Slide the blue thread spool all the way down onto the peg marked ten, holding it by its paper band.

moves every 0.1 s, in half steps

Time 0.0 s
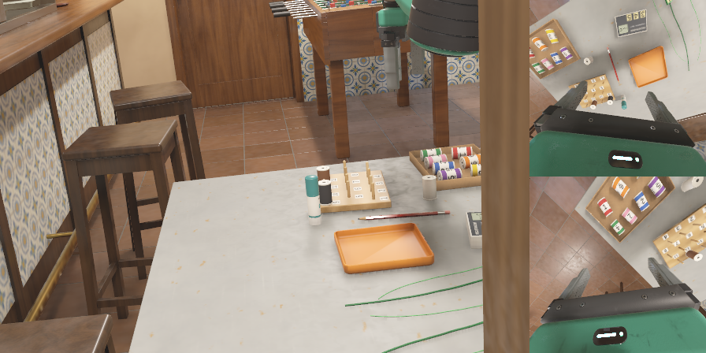C518 R574584672500600500447500415110e659547706 L557568577500600501447500415110e557527485

R502498500500500500460 L502498500
R505506493499498496460
R510518479495492491460e484504489
R515532462493486483461e476496484
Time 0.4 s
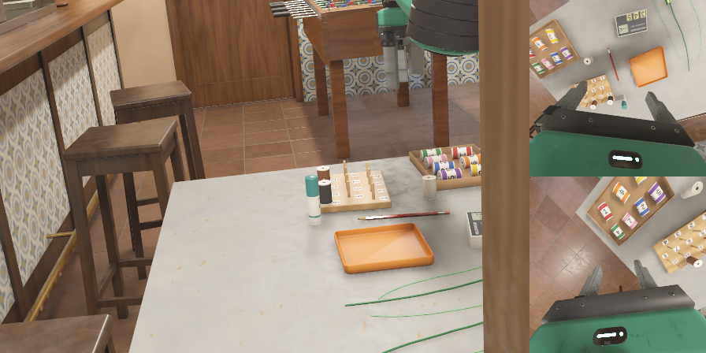C518 R575586669505600498450501413050e658548705 L557568577500600501447500415110e557527485

R519542447492482474500e468492476
R523550439491480470500e457490468
R523550435489480470500e457484466
R523550437489480470500e456492462
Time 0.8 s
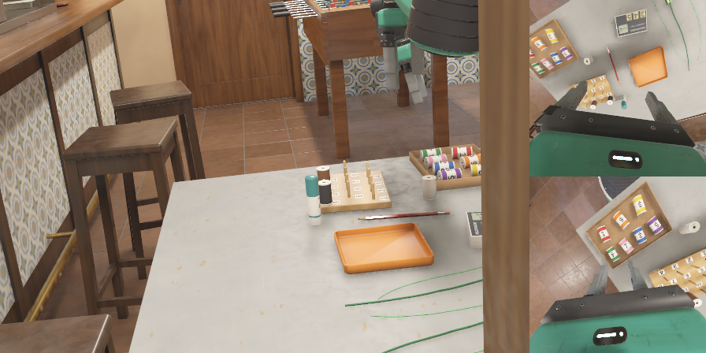C518 R579597656527596494464504407039e651545700 L557568577500600501447500415110e557527485

R523548437489478470500e451498455
R523550439487478467500e448510448
R522552441489480468500e449510444
R522558445489480470500e447520440
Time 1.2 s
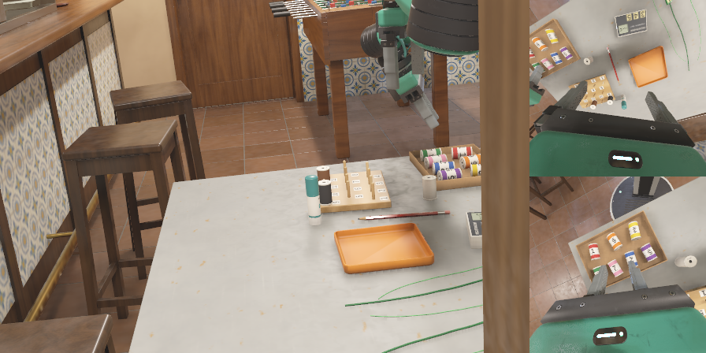C518 R584608644549587493479504402039e641546690 L557568577500600501447500415110e557527485

R521558451489478470500e450522437 L504498501
R519554463490482474500e457524442
R513542474493486481500
R508528487496492489500
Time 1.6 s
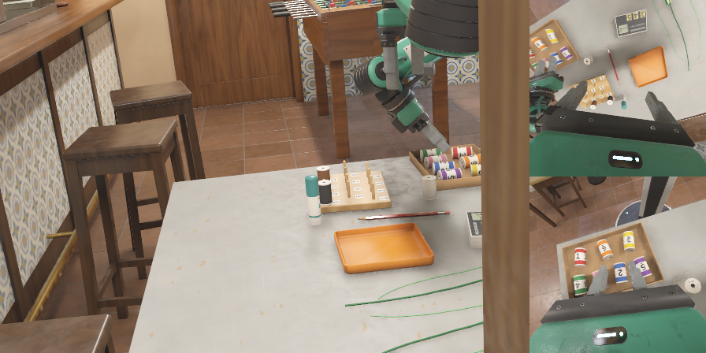C518 R587619636565576495492501400039e633550678 L557568577500600501447500415110e557527485

R505518495497496495500
R504508501
R504504501
hold
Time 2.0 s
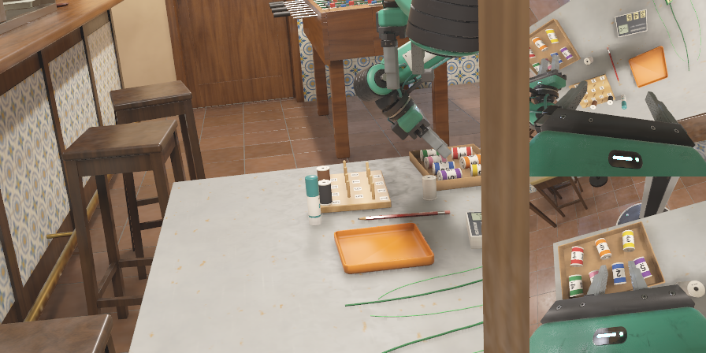C518 R587621636566575495493500400039e632553677 L557568577500600501447500415110e557527485

hold
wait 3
R506496501
hold
hold
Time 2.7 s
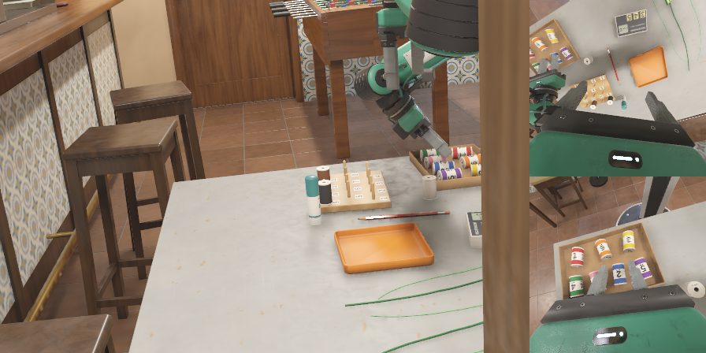C518 R587621636565575495493500400039e632552677 L557568577500600501447500415110e557527485

hold
R501512504
R499528506
R501536504502500500500
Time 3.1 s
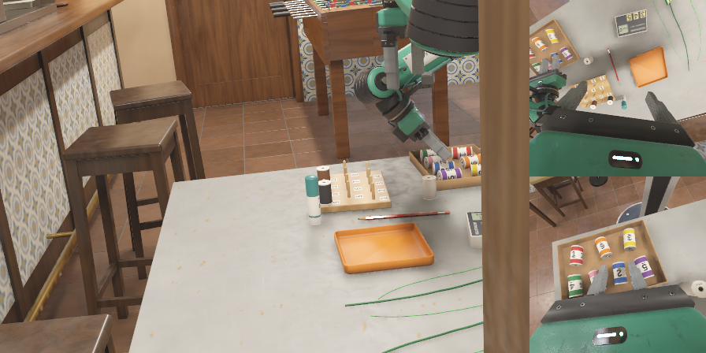C518 R587624637566575495493500400039e632554676 L557568577500600501447500415110e557527485

R502534502
R502530500
R502522498
R502512500
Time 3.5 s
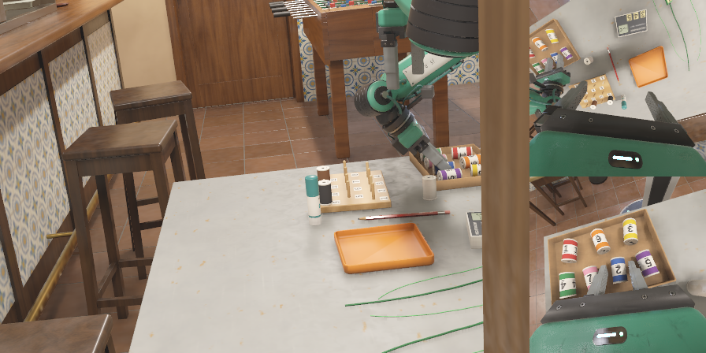C518 R587630637566575496493501400039e631558675 L557568577500600501447500415110e557527485

R504506501
hold
hold
R502498500500500500461
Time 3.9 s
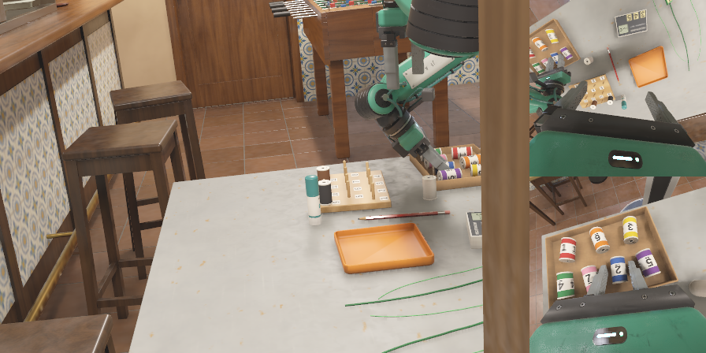C518 R587631637565576496493501400039e631559675 L557568577500600501447500415110e557527485

hold
hold
hold
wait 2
R504486501
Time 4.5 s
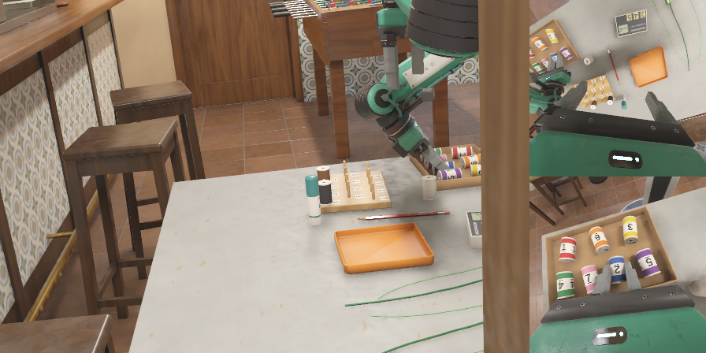C518 R587631637566575496493501400026e631559674 L557568577500600501447500415110e557527485

R504472501
R502456500
R500444500500502502500
R489440496500500510500
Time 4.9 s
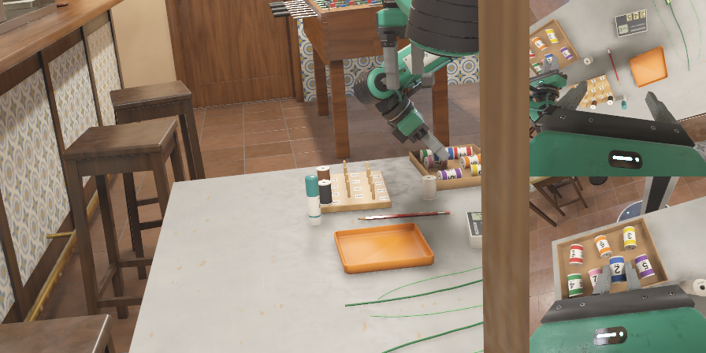C518 R586622637564576495492501400026e632554677 L557568577500600501447500415110e557527485

R475444492501500520500e501456508
R460452485503500531500e499450504
R452458484502500537500e499458504
R444466482501500539500
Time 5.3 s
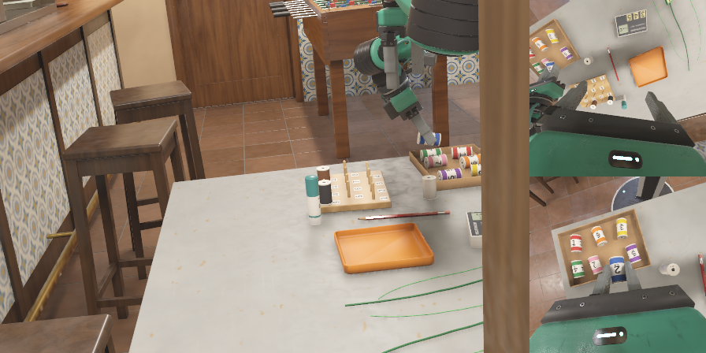C518 R577612634546589497493500400026e632544679 L557568577500600501447500415110e557527485

R442474482503500539500
R438476481503500539500
R439480479503498541500
R439482479503498541500
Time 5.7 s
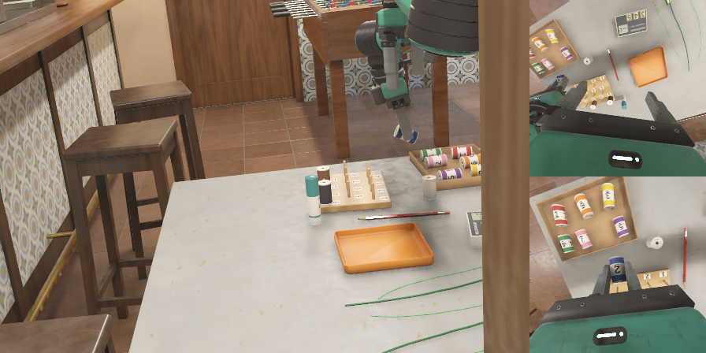C518 R564608629519598499493500400026e632539678 L557568577500600501447500415110e557527485

R437486479501500539500
R437488479501500539500
R437490479503500541500
R437492479503500541500
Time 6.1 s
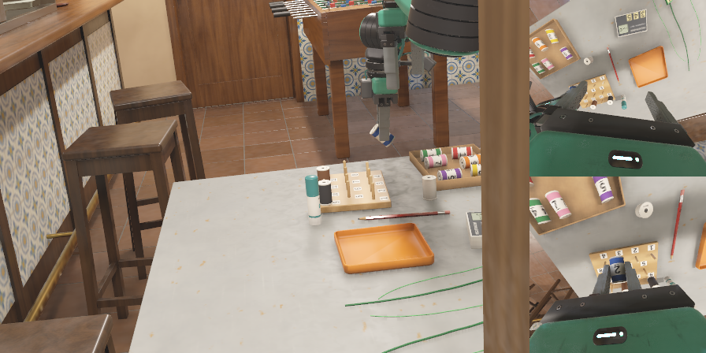C518 R550606624491600500494500400026e631537677 L557568577500600501447500415110e557527485

R436494481503500539500
R436496481503498539500
R435498479503498541500
R437502479503500541500
